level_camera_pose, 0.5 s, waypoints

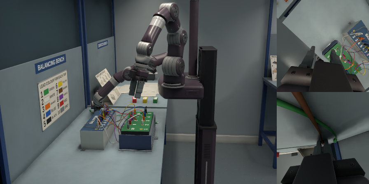R -340 677 2189, -23 64 73, -95 0 -30, 11. L -24 357 1390, -23 97 -11, -49 -1 87, 50. Base. Camera 696, 0 24 97, 100 2 0
R415669797477564573405500470011 L494589598477597489451499587050 B500500500

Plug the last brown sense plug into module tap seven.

R415664796474562574407503464000
